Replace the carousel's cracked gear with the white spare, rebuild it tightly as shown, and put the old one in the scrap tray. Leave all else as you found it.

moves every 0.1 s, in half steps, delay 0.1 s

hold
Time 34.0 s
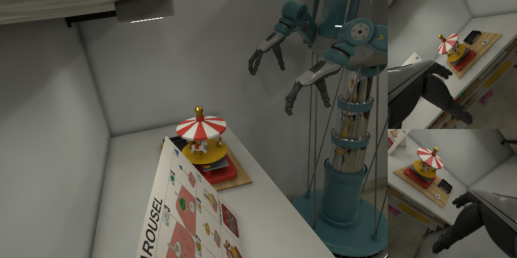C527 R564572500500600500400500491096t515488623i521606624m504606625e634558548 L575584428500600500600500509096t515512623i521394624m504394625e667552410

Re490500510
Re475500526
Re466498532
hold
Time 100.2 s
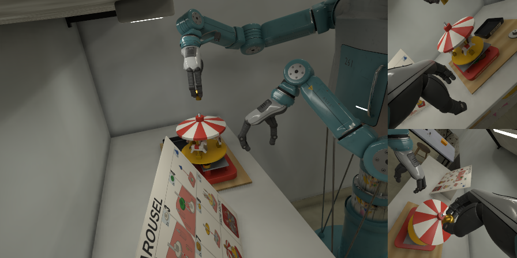C527 R495567445500600500485500401019t515529624i524563626m506563625e550544507 L536603415501600500599499511061t515491624i524415625m506415625e596594368

Re502532466
hold
hold
hold
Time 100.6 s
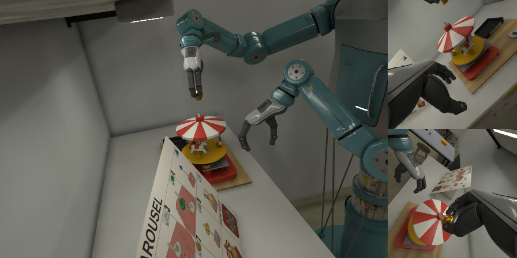C527 R495567445500600499485500401019t515529624i524563626m506563625e551550501 L536603415501600500599499511061t515491624i524415625m506415625e596594368

R506510514500508500500 L492488503500502500500t500496500i500504500m500504500
R513522527500518500500 L482472504500504500500t500490500i500510500m500510500
R522534544500526500500 L468452507500508500500t500497500i500501500m500501500
R526540553500532500500 L456438510500510500500t500493500i500502500m500503500e438460509
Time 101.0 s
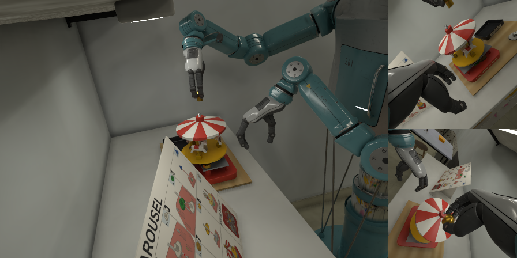C527 R496570448500600500479500402019t515529624i524563626m506563625e553554504 L534600416501600500600499510053t515487625i524419626m506419625e594593369

R528544560500536500500 L445430513500512500500t500498500i500504500m500504500e418440492
R529546559500536500500 L438430518500512500500t500496500i500505500m500505500e409424481
R528546558500536500500 L431436522500512500500t500497500i500505500m500505500e415414478
R526548553500536497500 L424444526501514501500t500496500i500502500m500501500e425410483
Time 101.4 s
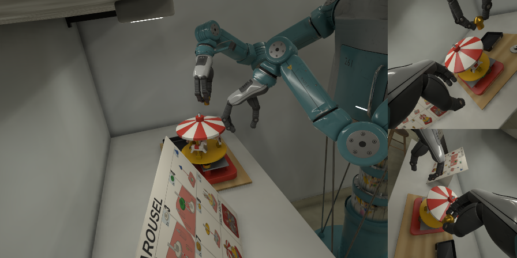C527 R502579460500600500455500411019t515529624i524563626m506563625e563564518 L523586419501600499600499501043t515482625i524424626m506424625e578581369

R523552548500536497500 L420454531501514501500t500499500i500502500m500502500e436408488
R520556539500536500500e556538529 L417466534501514501500t500497500i500503500m500502500e445408496
R516560530501536501500 L420478533501512501500t499500500i500501500m500501500e459422508
R513564521500536500500 L427486532501510501500e471436519
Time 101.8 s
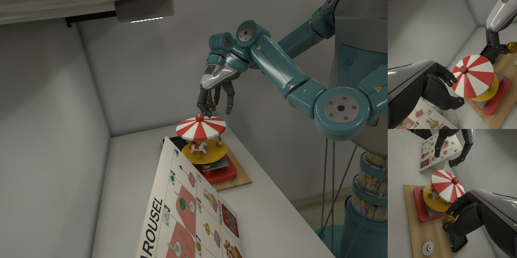C527 R507588469501600500435500424019t515529624i524563626m506563625e575572527 L508577424501600499600499493038t516480625i524427626m506426625e564561367

R509570511500536500500 L445494525501508501500t500501500i500499500e480450517
R504572501500536500500 L463498517e489464509
R504576493501536499500 L483500509e494482503
R501578490501536499500 L494502503501502501500
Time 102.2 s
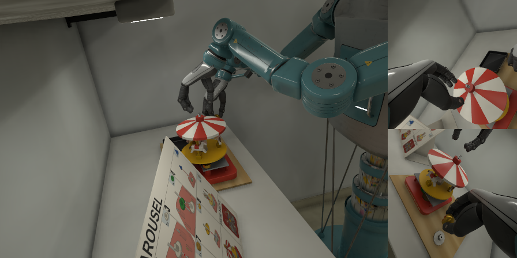C527 R509603473500600499417500444019t515529624i524563626m506563625e584579527 L495574430501600499599499486037t515479625i524427626m506427625e559549371

R500578489501534501500
R500576492501528501500i499494498m500495499
R500562494500516500500
R500546497
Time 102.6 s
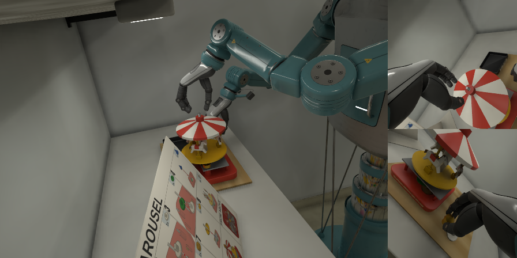C527 R509619471500600500406500466019t515529624i524563626m506563625e589587521 L493575430500600499599500485038t515480625i524427626m506427625e559549371

R500532500
R501520501
R500508500500500503500
hold
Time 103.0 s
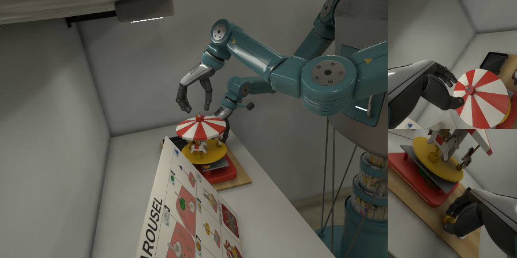C527 R509629471501600500404501471019t514529624i524563625m506563626e591589519 L493575431500600500599500485038t515480625i524427626m506427625e559549371

hold
L502510513e500494503
L503522525e499490507
L505532527e499492507
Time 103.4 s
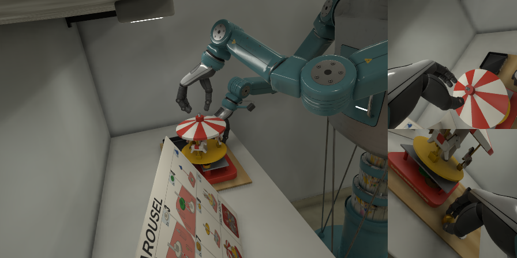C527 R509629470500600500404500471019t514529624i524563625m506563626e592589519 L493575431500600500599500485038t515480625i524427626m506427625e559548371

L502538518e500498503
L500534508503500500500e500502497
L500526503e500502494
L500516500e500500494
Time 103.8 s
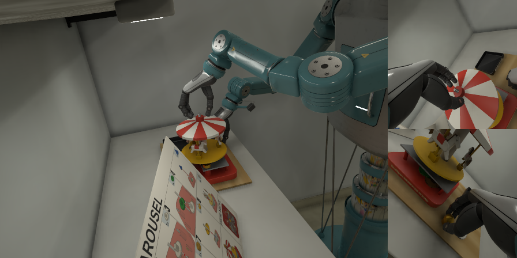C527 R509629471500600500404500471019t514529624i524563625m506563626e592589519 L494583436500600500599500485038t515480625i524427626m506427625e558548372

hold
hold
hold
Rt500505499i500497499m500497499 Lt500494500i500506500m500506500
Rt501500500i500499500m500499500 Lt500488500i500512500m500511500
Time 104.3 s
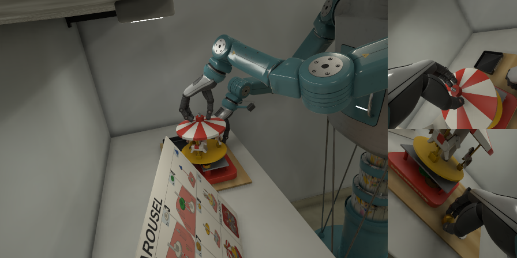C527 R509629471500600500404500471019t514529624i524563625m506563626e592589519 L494585436500600501599500485038t515480625i524427626m506427625e558547371

Rt500499500i500501500m500501500 Lt500487500i500513500m500512500
Rt500499500i500502500m500502500 Lt500489500m500511500
R500502500t500499500i500503500m500503500 Lt500496499i499502499m500501499
Rt500498500i500503500m500503500 Lt501490496i499503498m500502497
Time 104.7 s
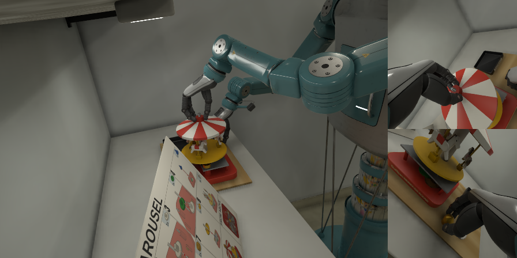C527 R509629471500600500404500471023t515527624i524565626m506565626e592589519 L494584436500600501599500485019t515471626i524438626m506438627e558547371

Rt500492500i500508500m500508500 Lt502484494i498506497m500505496
hold
Rt500496500 Lt501485495i499509497m499508497
hold
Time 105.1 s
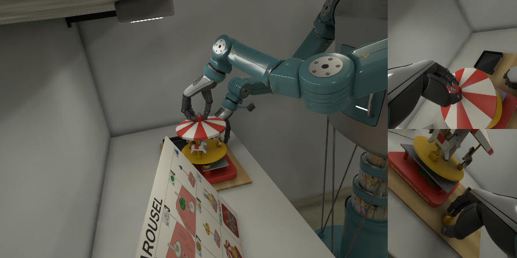C527 R509629471500600500404500471037t514520624i524572626m506572626e592589519 L494585436500600501599500485018t516469624i524437625m507436625e558548371

Rt501500500
hold
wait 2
L500492500
L500480500e493476496
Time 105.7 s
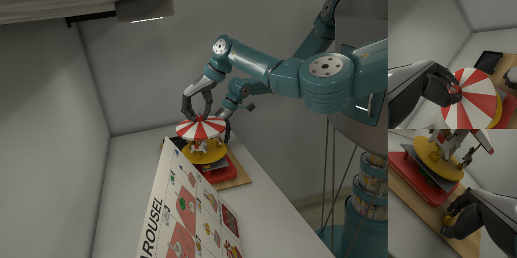C527 R509629471500600500404500471038t515520624i524573626m506573626e592589519 L494585436500600501599500485017t515469624i525438625m506437625e558548371

L500468500e490464493
L500458500
L500452500
L500450500
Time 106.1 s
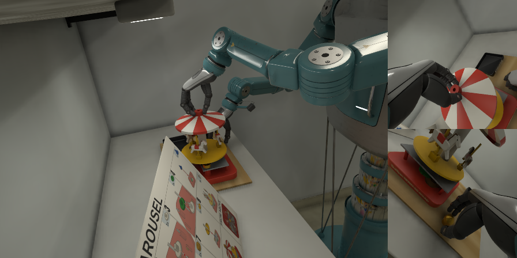C527 R509629470500600500404500471038t515520624i524573626m506573626e592589519 L494579436500600501599500485017t515469624i525438625m506437625e557542370

L501450499
L504450496
L521460479500498500500
L545480451
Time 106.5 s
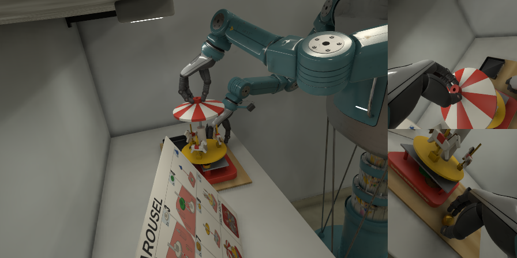C527 R509629471500600500404500471038t515520624i524573626m506573626e592589519 L494568435500600501599500485017t515469624i525438625m506437625e556537370

L560496430499496499500
L567504420499496499500
L571506419499496499500e522518406
L573506420499494499500e527516409
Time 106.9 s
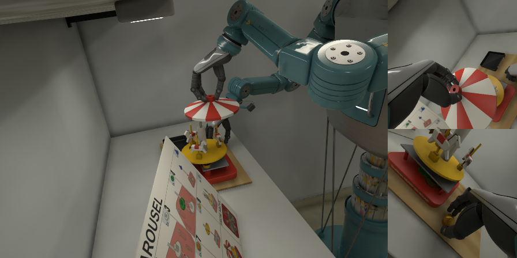C527 R509629470500600500404500471038t515520624i524573626m506573626e592589519 L506566423500600501599501488017t515469624i525438625m506437625e558540355

R501490499 L571510419e533516415
R500476500 L567516417500496497500e540520416
R500462500 L561524414500494497500e547522415
R500452500 L556536414e556522417
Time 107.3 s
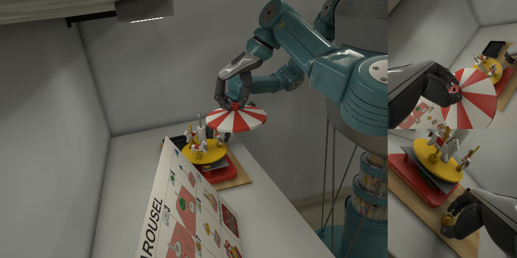C527 R509627470500600500404499471038t515520624i524573626m506573626e592588519 L520567405499600501600501491017t515469624i525438625m506437625e565544336

R497438494500502500500 L547548415499496499500e564524417
R493424487500504503500 L537556416499494499500e571522421
R488414478499504504500 L527566420500494497500e576526431
R486408472499504504500 L519572426500496497500e577530444
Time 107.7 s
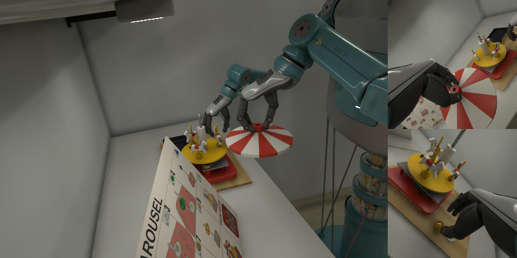C527 R509614469499600500404499472038t515520624i524573626m506573626e588587520 L530577387499600500600501495017t515469624i525438625m506437625e578549319

R485408469497504506500 L515578428500496500500e579522448
R483408466499504507500 L512578428500496500500
R477418455499504507500 L510578429500496500500
R468436438499506507500 L510578429500494500500
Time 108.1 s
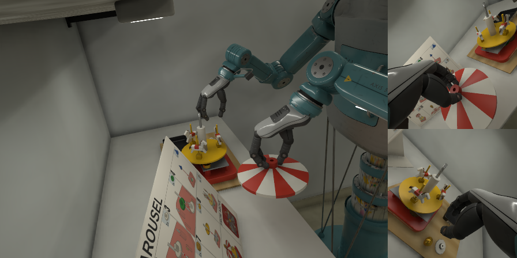C527 R505594463494600498403494475038t515520624i524573626m506573626e578583514 L534593372500600501600500498017t515469624i525438625m506437625e594553307

R462460427499506507500 L510580429
R459482421499504507500 L510580429500496500500
R464494431499504507500 L511576432500496500500
R473500448 L509574439500496500500
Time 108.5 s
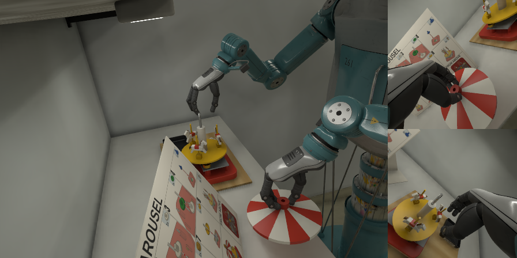C527 R497585448489599498403489479038t515520624i524573626m506573626e568578501 L536610357500600500600500501017t515469624i525438625m506437625e608553301

R484502468499502504500 L507564459
L504552482
L501538496
L500526500
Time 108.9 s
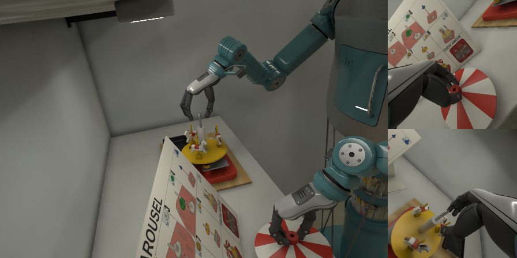C527 R493585440487599497403486481038t515520624i524573626m506573626e565577495 L537624348501600501600499503017t515469624i525438625m506437625e613554300

L500514500
L500504500499498501500t500485496i498509498m501507498
hold
L500500500500500500500
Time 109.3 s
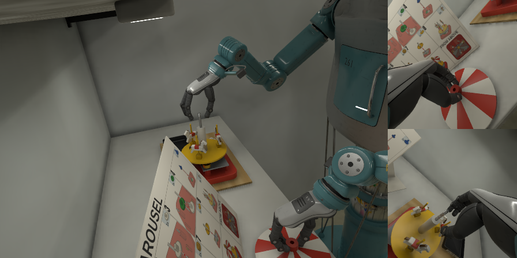C527 R493585441486599497403486481038t515520624i524573626m506573626e565577495 L537627347500600500600500503017t515469624i524438625m506437625e613556300

L500500500
hold
R501506493e497496503
R503518483e494492506
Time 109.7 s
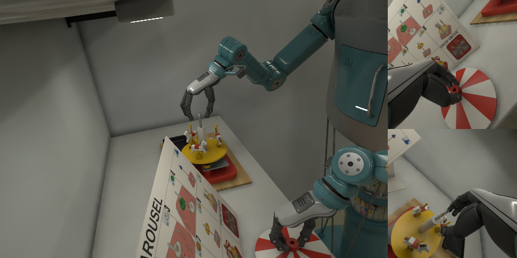C527 R493585441486599497403486481038t515520624i524573626m506573626e565577495 L537627348500600500600500503017t514470624i524438625m507437625e613556300

R504528476500498500500e497496503
R504534479
R503536486
R501532493
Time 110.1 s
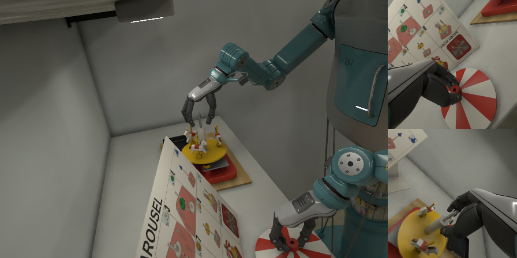C527 R494590437486599497403486480038t515520624i524573626m506573626e565577495 L537627347500600500600500503017t514470624i524438625m507437625e613556300

R500522497
R500510500 Lt503484495i498508497
hold
hold
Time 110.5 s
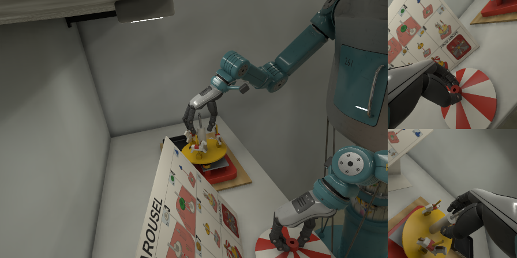C527 R494595436486599497403486480038t515520624i524573626m506573626e567579495 L537627348500600500600500503017t514470624i524438625m507437625e613556300

Rt500503500i499497500m500496500 Lt502488497i498506498m500505498
Rt500508500i499491500m500491500 Lt500496499i500502499m500502499
Rt500512500i500487500m500487500 Lt499501500i501500500m500499500
Rt500511500i500487500m500487500 Lt499501500i500499500m500499500
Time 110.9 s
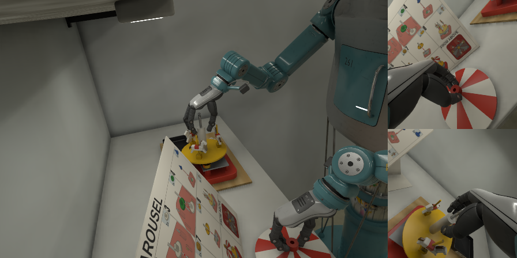C527 R494595436486599497403486480032t515523624i524570626m506570626e567579495 L537627348500600500600500503018t515470624i524438625m507437625e613556300

Rt500510500i500494499m500494499 Lt500502500i500498500m500498500
Rt500504499i499498499m500498498 Lt500502500i499498500m500498500
Rt501511496i499496498m500496497 Lt500505500i500494500m500494500
Rt502517494i498491497m500492496 Lt500507500i499491500m500491500
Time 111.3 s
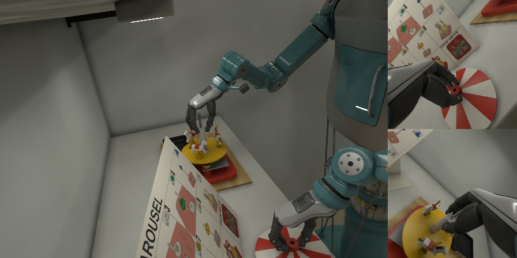C527 R494595436486599497403486480019t515528626i524562626m506563626e567579495 L537627348500600500600500503023t515473625i525436625m507434625e613556300

Rt502518494m500491496 Lm500493500
Rt501519494i498489497m500489496 Lm500497500
hold
Lt501501500
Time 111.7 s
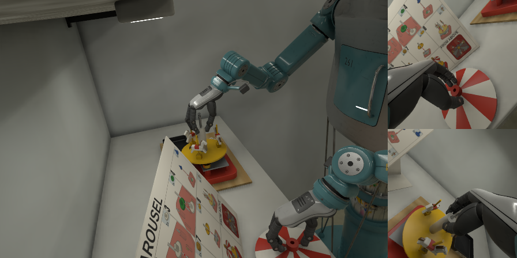C527 R494595436487599497403486480018t516530624i524562626m507562626e567579495 L537627348500600500600500503037t514479625i524427625m507426626e613556300

hold
hold
R500498500
R500486500
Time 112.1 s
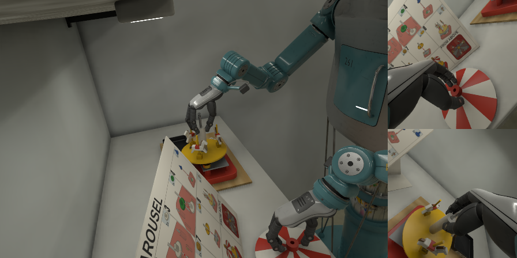C527 R494595436486599497403486480017t515529624i524562626m507562626e567579495 L537627348500600500600500503038t515480624i524427625m507427625e613556300

R500470500
R500446500
R500426500e470466496
R500408500e458446503
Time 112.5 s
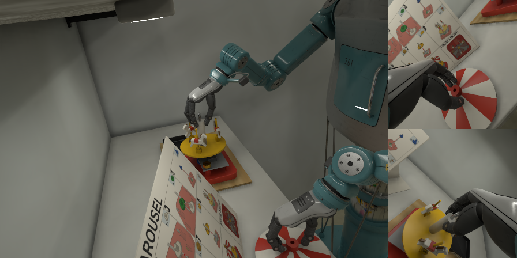C527 R494589436486599497403486480017t515529624i524561626m507562626e565577494 L537627348500600500600500503038t515480625i524427625m507427625e613556300

R500400500e456438502
R500402500e459438496
R501410499e463436500
R500426500501500499500e470444502
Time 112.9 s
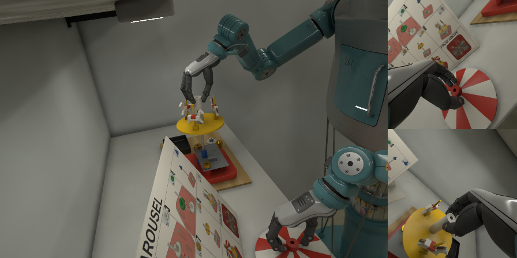C527 R494567436486599497403486480017t515529624i524561626m507562626e557565495 L537627348500600500600500503038t515480624i524427625m507427625e613556300

R497442506 L500498500
R489458523500502500500 L500484500
R478468546500506500500 L500466503
R466484575500510500500 L497456517500504500500e491480494
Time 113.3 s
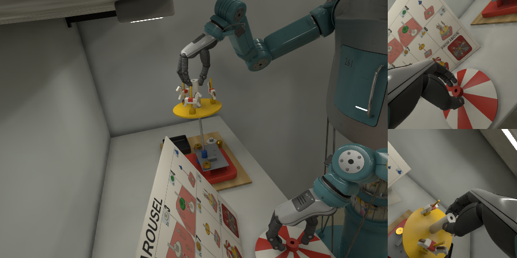C527 R493557437487599497403486480017t515529624i524561626m507562626e552556495 L537626347500600500600500503038t515480625i524427625m507427625e613556300

R457498592500512500500 L491454535500510500500
R453506600500512500500t503519494 L484466565500518500500
R453512602500512500500 L481480591500526500500
R453520600500512500500 L476486602500528500500
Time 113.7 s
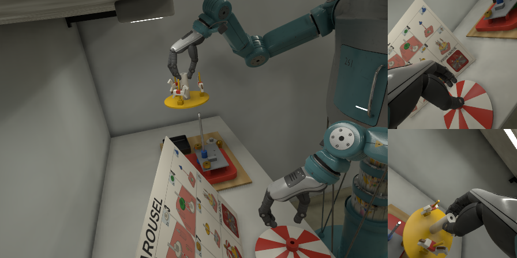C527 R484556458487599499402487489017t516529624i524561626m507562626e553554504 L535617358500600500600500493038t515480625i524427625m507427625e609554301

R456528597501514501500 L473486602500530500500
R457540592501514501500 L464484599500530500500
R460552587500514500500 L457486595500530500500e427514555
R463564581499514501500 L447486591500530500500e426504559
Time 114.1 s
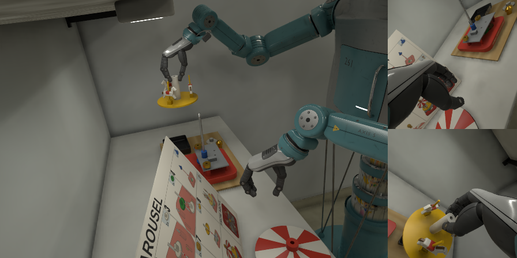C527 R474563479487599500401487499017t516529624i524561626m507562626e556556513 L528614379500600500596500472038t515480625i524427625m507427625e596561310

R466572575500512503500 L439486586501530501500e429500562
R468578570501512501500 L429488579501530501500
R468582567500512500500 L423488573500528500500
R470584565500512500500 L419488569500528500500
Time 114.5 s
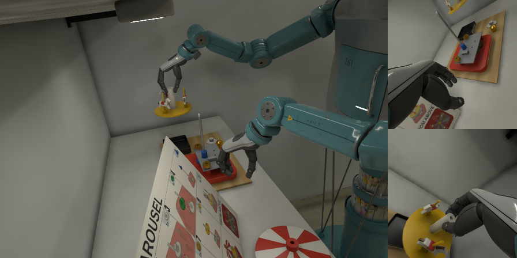C527 R468577493487599501401487507017t516529624i524561626m507562626e560560518 L517612395500600500589500454038t515480625i524427625m507427625e580561324

R471584567501514501500 L420488567501528501500
R470582565501514501500 L424488563501528501500
R470582563500512503500 L430490557501526501500
R472580560500510503500 L447492543500518503500
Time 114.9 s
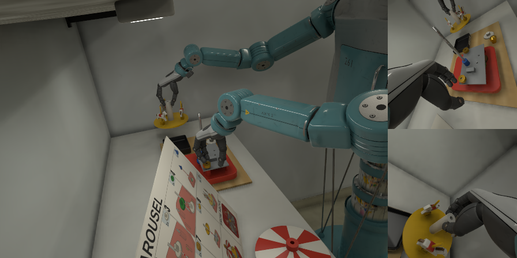C527 R461597509487599502402487517017t516529624i524561626m507562626e562563517 L498609411501600500575499434038t515480625i524427625m507427625e567558341

R475576551500510500500 L465494527500512503500
R485562530 L483498512
R493548510501502501500 L494500503
R497532500
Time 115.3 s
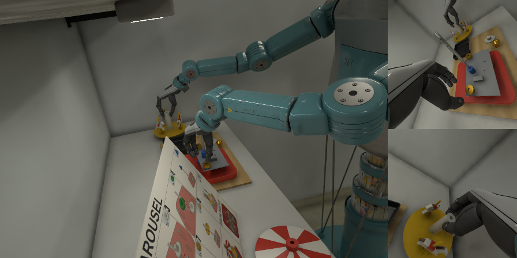C527 R457611518488599503403487523017t516529624i524561626m507562626e559561512 L492608416500600500570500429038t515480625i524427625m507427625e563555352

R500520497
hold
R500502500
hold
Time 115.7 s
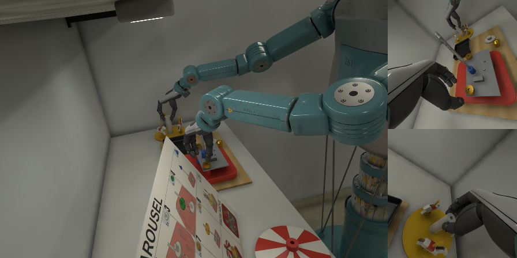C527 R456616518487599503404486523017t516529624i524561626m507562626e558561510 L492608416500600500570500429038t515480625i524427625m507427625e563555352

Rt501519494i499491497
Rt500514496i499493498m499492497
Rt500505499i500498499m500497499
Rt500499500i499501500m500501500
Rt500499500i499501500m500501500
Rt500499500i499502500m500502500
Rt500498500i500502500m500502500
R500502500t500495500i500507500m500507500
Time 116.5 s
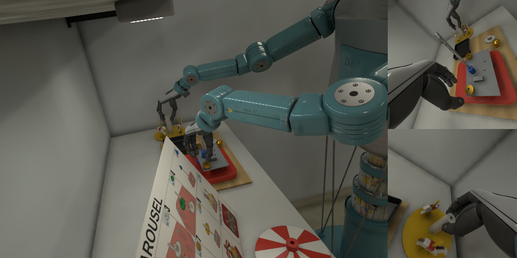C527 R456616518487599503404486523022t516527625i524564626m507564626e558561510 L492608416500600500570500429038t515480625i524427625m507427625e563555352

Rt500490499i500510499m500510499
Rt500494499m500508499
Rt500498500i500504500
R500496500i500501500m500501500
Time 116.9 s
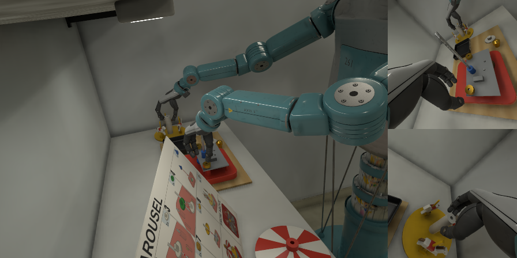C527 R456617518487599504404486523039t516519624i524573625m507573625e558561510 L492608416500600500570500429038t515480625i524427625m507427625e563555352

R500484500
R501468499
R506456489
R514452474499498499500
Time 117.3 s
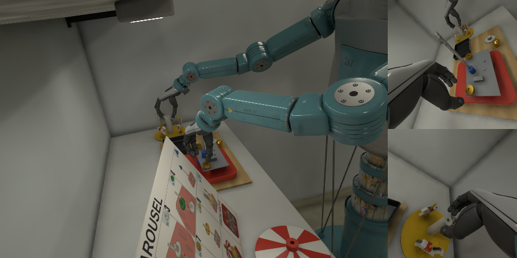C527 R457612518487599504404486523038t516520625i524573625m507574625e559562512 L492608416500600500570500429038t515480625i524427625m507427625e563555352

R529462447499492496500
R542476423500490494500
R548484413499488493500
R548484410499488493500
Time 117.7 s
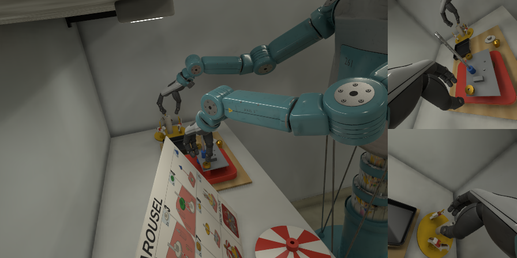C527 R463605505489599503402489518038t516520625i524573625m507574625e563566515 L492608416500600500570500429038t515480625i524427625m507427625e563555352

R548488410499488493500
R548494407499488493500
R547500406499488493500e505516483
R546506408499488493500e503514480
